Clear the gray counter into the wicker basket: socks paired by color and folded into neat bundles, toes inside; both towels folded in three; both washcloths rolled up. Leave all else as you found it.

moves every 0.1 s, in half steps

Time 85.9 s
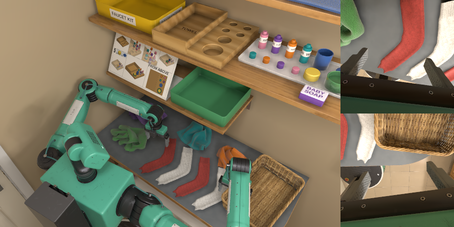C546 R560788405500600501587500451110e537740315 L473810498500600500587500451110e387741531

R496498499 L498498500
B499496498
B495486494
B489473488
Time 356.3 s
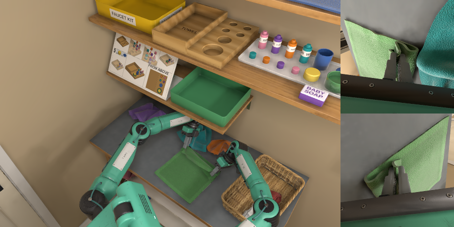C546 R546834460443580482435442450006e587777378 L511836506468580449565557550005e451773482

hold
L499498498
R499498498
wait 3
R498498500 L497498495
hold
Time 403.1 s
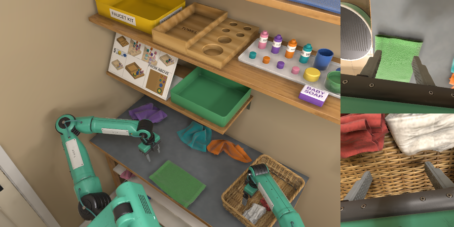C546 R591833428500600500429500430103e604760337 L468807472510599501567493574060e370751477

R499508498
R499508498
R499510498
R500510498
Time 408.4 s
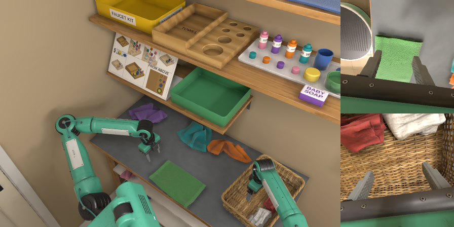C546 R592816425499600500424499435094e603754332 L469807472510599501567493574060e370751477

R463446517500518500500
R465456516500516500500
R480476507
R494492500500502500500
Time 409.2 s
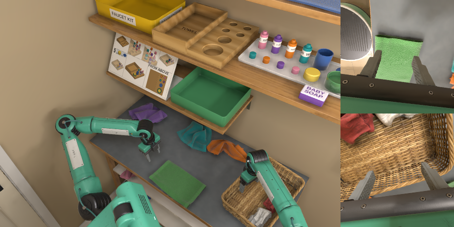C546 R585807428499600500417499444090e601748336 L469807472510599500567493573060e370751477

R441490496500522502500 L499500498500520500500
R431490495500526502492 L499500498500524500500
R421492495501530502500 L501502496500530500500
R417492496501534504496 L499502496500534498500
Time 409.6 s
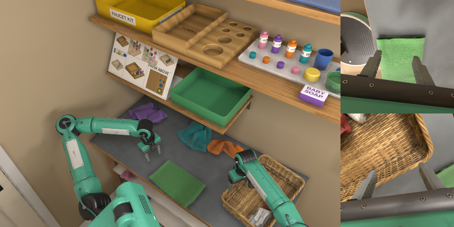C546 R571806427498600500408499460082e599744338 L468807471510600498579493561060e370753478

R419492496501536504500 L499504496500534498500
R423494495501536502496e482474522 L501506496500534500500e507500504
R429496497501536504500e481472520 L501506494500534500500
R435498496501536504497 L501504494502534500503
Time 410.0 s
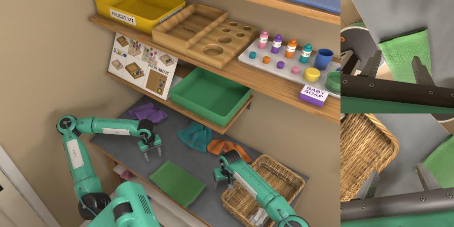C546 R552805427496600502401496489074e595738342 L469808471510599495593492535060e370754478

R443498498501534504500 L501506496500534500500
R447498499501534504500 L501506496500534500500
R453498499501532504500 L501508494502534499500
R457500498501528504497 L503508495503534497500
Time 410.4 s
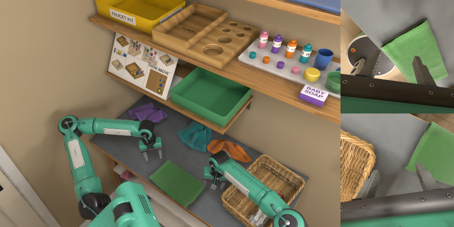C546 R541805427494600504401494512071e591734346 L469810470509599494599492513063e371756479

R464504497499524504500 L503508495503534497500e503504503
R466510496499524504500 L503510495503536497500e505502503
R468514496501524504500 L505510495503536497500e507502504
R470516495501524502497 L505512495503534497500
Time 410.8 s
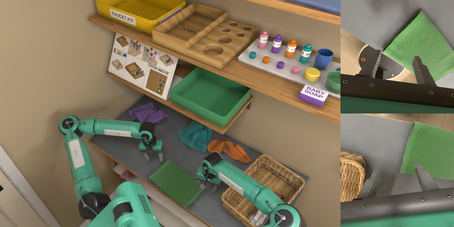C546 R532807426492600505406490533068e589732349 L470813470510599493598489482063e372756480

R472520495499524504500 L506514493503534497500
R472524497499524504500 L508516494501536496500
R475528500501522504500 L508520494501534496500
R475530502501522504497 L508522494503534495500
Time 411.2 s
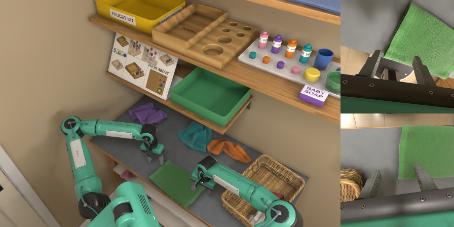C546 R526813427490599507414488550065e587732352 L471817469510599492589487457063e373759481

R476532504501524504500 L508526492503536495500
R475538508501524504500e484500531 L508530492503534497500
R476546513501514502500 L508542492500520498500
R480554514501506502500 L508554492499508498500e513512507
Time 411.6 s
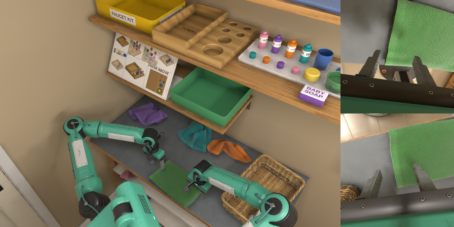C546 R521822429489599509423486563062e583732359 L473825467511599491577486437063e375762483

R483558512503502503500 L508556492499502496500
R485550509503500503500 L508548492
R491528502 L504528493
R498508500
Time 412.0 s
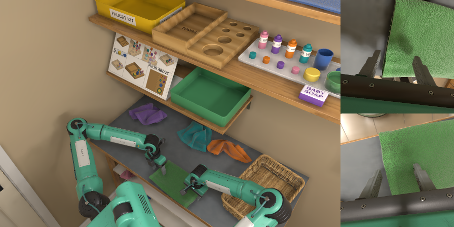C546 R518832431487599510424483563062e582737365 L475835466513599490576484437063e376765484

L501498496
hold
R500500498 L500500498
R499508498 L500508498
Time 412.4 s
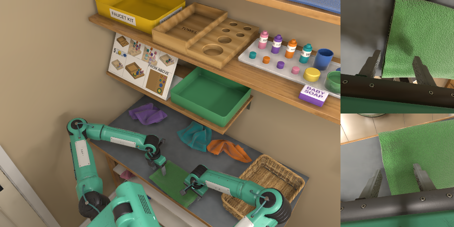C546 R517832431487599511424483563062e582737365 L475835466513599490576484437063e376765484

R498518500 L503516497
R498522500 L503520495
R498520500 L503520495
L503512497
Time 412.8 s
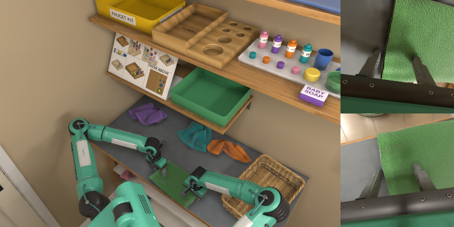C546 R517837432487599510424483563062e582739368 L475840466513599490576484437063e378767485

R499502498 L500502498
hold
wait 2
R500500498
L500500498
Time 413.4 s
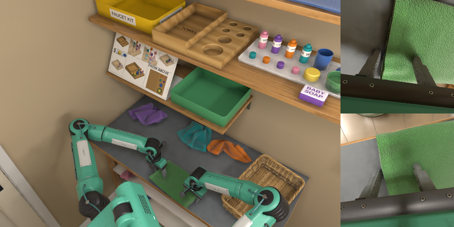C546 R517837432487599511424483563062e582739368 L475840466513599490576484437063e378767485

R500502498 L500502498
hold
hold
hold
R498500500 L501502496
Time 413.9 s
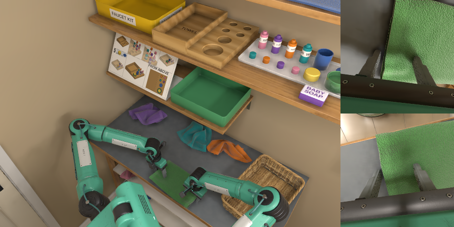C546 R517838432487599511424483563062e582739368 L475840466513599490576484437063e378767485

R496502501 L504502493
R493500502500500500490 L509502490498500500489
R491500504 L511500488
R490500506500500500481 L511500488500500500490
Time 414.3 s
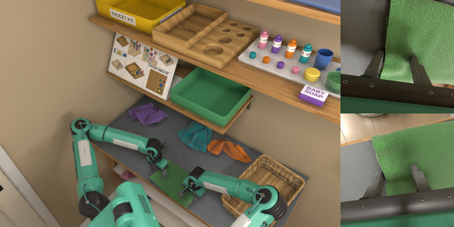C546 R515838433487599510424483563051e581740370 L476841465513599489576484437052e379767485

R490500508 L512500486500500500490
R492500506500500500490 L511500488500500500490
R490500506500500500490 L511500490500500498490
R493502504500500500490 L508500492500500500490
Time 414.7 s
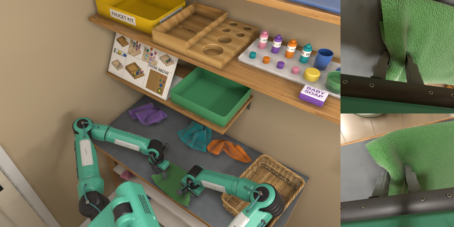C546 R513838435487599510424484563029e579740372 L479841463513599489576483437031e382767486

R493502502500500500490 L506500493500500500490
R498502501500500500490 L503502495500500500490
R498500500502500500490 L501502496500500500490
R498502500502500500492 L500502498500500500492
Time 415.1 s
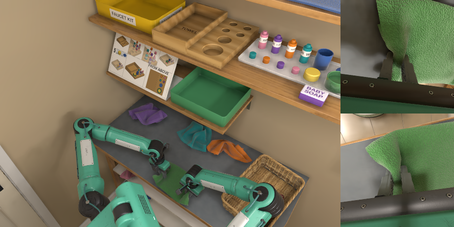C546 R512838435487599511424483563013e579740373 L480840462513598489576483437015e383767486

R500504500500500500492 L500502498500500500492
R500504500500500500493 L498502500501500502492
R500504500500500500494 L498502500501500502492
R500506498500500500494 L498502500500498500493
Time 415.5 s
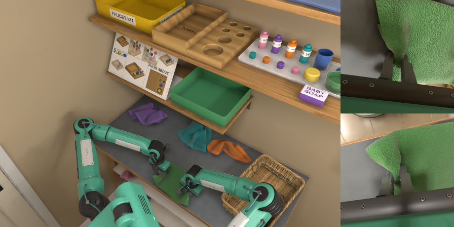C546 R512838435487599510424483563012e578740373 L480840462513599489576483437014e383767486

L498502500
L498502500501500502500
hold
hold
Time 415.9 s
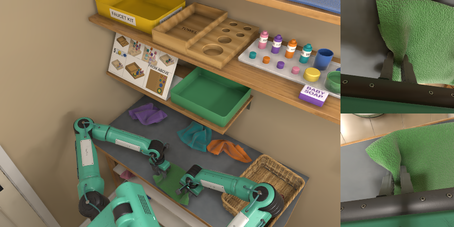C546 R512838435487599510424483563012e579740373 L480840462513599489576483437015e383767486

hold
hold
R502486500 L498484500
R502468500 L499464498
R500458498 L500454498
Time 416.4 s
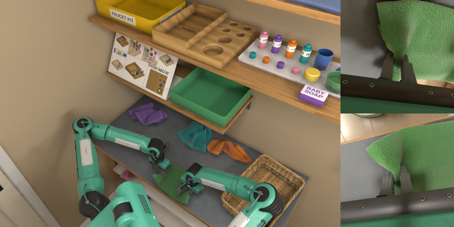C546 R512834436487599510424484563011e579739372 L480836462513599489576483437014e383766486

R501454496 L501454496
R501456496 L500454498
R502460499 L500458498e501480496
R500474500 L500474498
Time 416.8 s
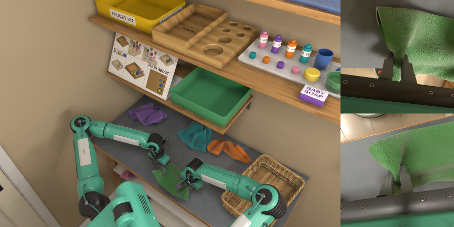C546 R512825436487599510424483563011e579735368 L480827462513599490576484437014e382762485

hold
hold
hold
hold
R501498496
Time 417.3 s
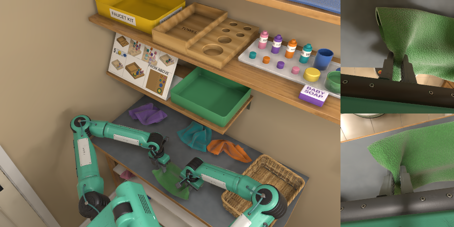C546 R512824436487599510424483563011e579734368 L480827462513599490576484437014e382761485

hold
R501500494
L499498498
hold
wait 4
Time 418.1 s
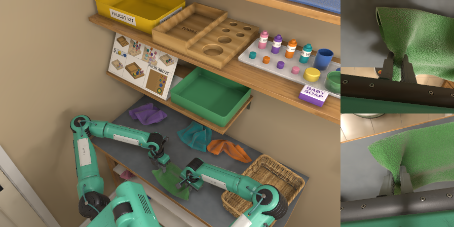C546 R513825435487599510424483563011e579734368 L480827462513599490576484437014e382761485

R507468498500494500500 L502468490500492502500
R516438496500488500500 L504436483500486502500
R522424493500484500500 L508424475502486500500
R526424494500482500500 L509426471502482500500e510460492
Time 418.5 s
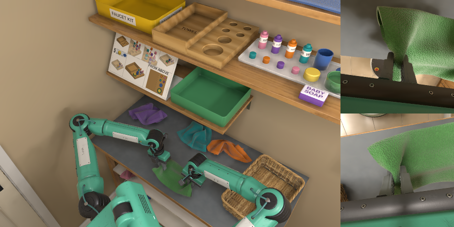C546 R515814435486599509420483557011e581733363 L481816459513599491581484443014e383757484

R530434497500478500500 L514434470500478500500e516458492
R532446498500476500500 L516446469500478500500e522464493
R536454497500476500500 L518454468500476500500e529464493
R538462495500476500500 L521460464500476500500
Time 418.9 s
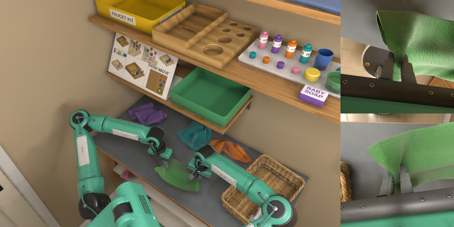C546 R522801435485599507411483542011e585733357 L484804453515599493589484458014e387748482

R538470495502478500500 L523470465500478500500
R532482496500480500500 L520480468500480500500
R519490499500488498500 L513490481
L504496493500496500500
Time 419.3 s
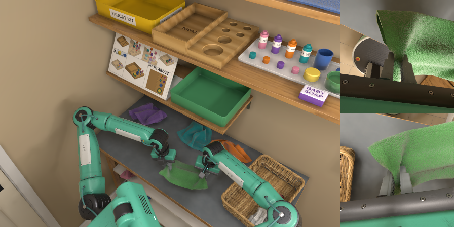C546 R529797434484599505406483530011e588735354 L489799447515599496594484470013e393743481

hold
hold
hold
hold
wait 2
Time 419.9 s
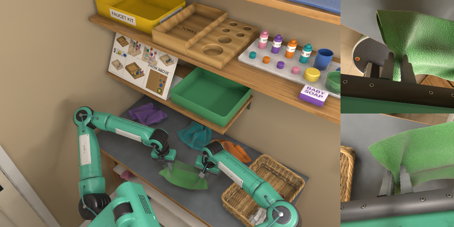C546 R529797434485599505406484530011e588734354 L489799447515599495594484471013e393743481

hold
B501496500
B503485500
B505471500
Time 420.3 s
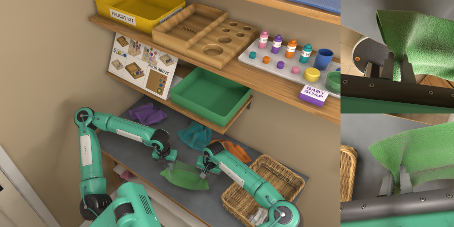C546 R530797434485599505406484530011e590734352 L490799447516599495594483471013e395743480

R508500494 B507458500
B509449500
B509445500
B509448500
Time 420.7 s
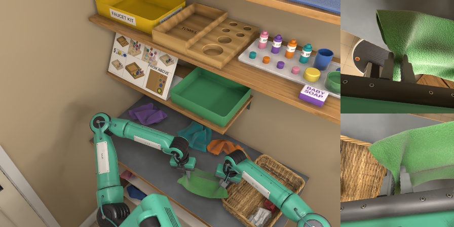C546 R553797421484599505406483530011e609735342 L513799434515599495594484470013e414742470

B508456500
B506466500
B503481500
hold
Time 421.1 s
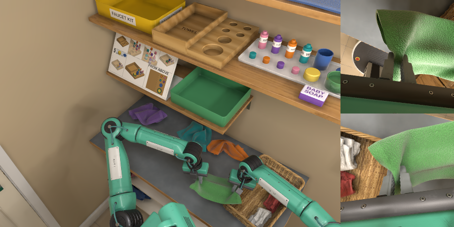C546 R565797415484599505406483530011e623734335 L525799428515599496594484470013e427743463

hold
hold
hold
hold
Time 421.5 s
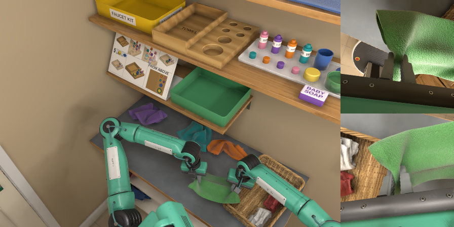C546 R563797416485599505406484530011e622734335 L523799429516599495594484471013e427743463

hold
hold
hold
R511496499500494500500 L508496492500494500500
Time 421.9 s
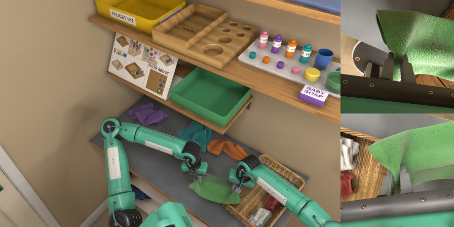C546 R564797416485599505406484530011e622734335 L523799429515599495594484471013e427743463

R525494500500488500500 L521496483500488500500
R536494503500484500500 L531494477500482500500
R542494504500480500500 L535494476500480500500
R546494507500476500500 L539494475500476500500
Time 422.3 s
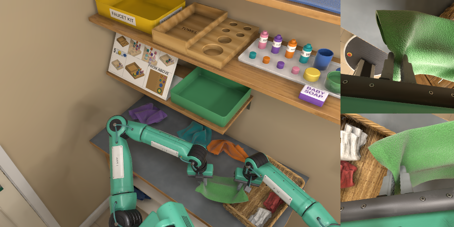C546 R571796417484599503403484519011e625737334 L530798425516599497597484482013e435739462

R549494508500474500500 L546494474500474500500e557468487
R553494511500474498500 L549494475500474500500
R552494513502472499500 L549494475500472500500
R548496516502472500500 L547496477500472500500
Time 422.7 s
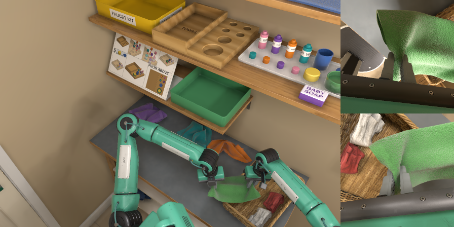C546 R583795420484599500401484496011e627742334 L542797419515599501599485504013e448732459

R545496517500474500500 L547498479500474498500
R544498521500474498500 L548498481500474498500
R542498523500472498500 L548496483500472500500e557480477
R541498527500472498500 L551496484500472500500e558480475
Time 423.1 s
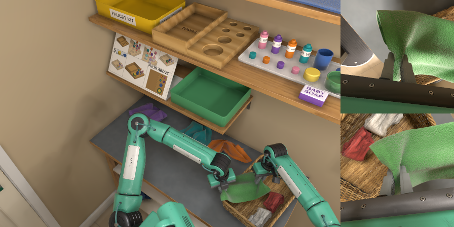C546 R592795425485599497404484479010e627745337 L551797416515599503596485522013e460728455

R542500531500474498500 L555498485500474500500e562486476
R544500538500474498500 L562502491500474500500e565492477
R547502543500472498500 L569502497500472500500e568498476
R549504543500472498500 L572502500498472500500e571502472
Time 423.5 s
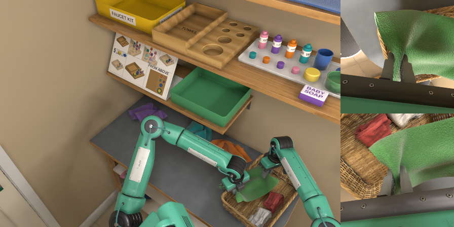C546 R604795434487599493411485457010e624749345 L567798414513599507589485543013e475725449

R547504543502474499500 L572504501498474500500
R542504539502474499500 L567504502500474500500
R537506534500472498500 L561506505500472500500
R528508528500472498500 L546508505500472498500
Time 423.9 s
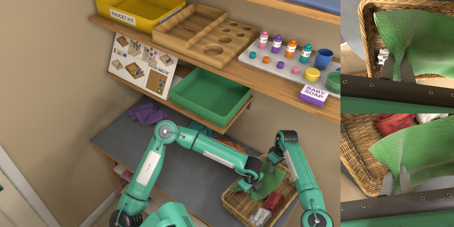C546 R612797442488599491420485442010e620752354 L581799415511599508580486558013e489726443

R519512521500474498500 L530512503500474500500
R510522511502482499500 L514522501500482500500
R503540503502490499500 L504538499500490500500
R500558498 L498558500
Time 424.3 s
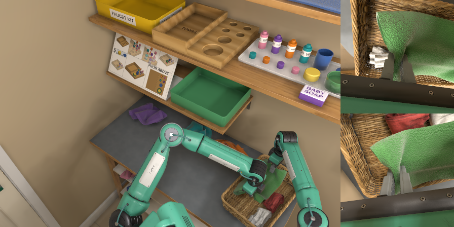C546 R616804445490599491429487431010e619756357 L585807416510599510571486569012e494728441

R499570498500498498500e508528502 L496572499498498501500e520530509
R498570500 L496570499
R496554499502498499500 L496556499
R496530499 L497530497
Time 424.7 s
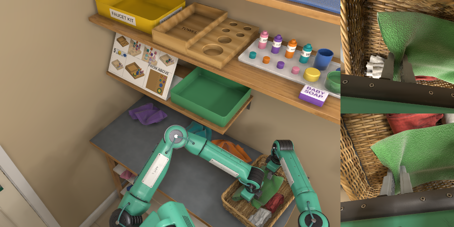C546 R616817445491599491429488431010e621762357 L585820416509599509571488569012e497734443

hold
R498498500
hold
R498498500
hold
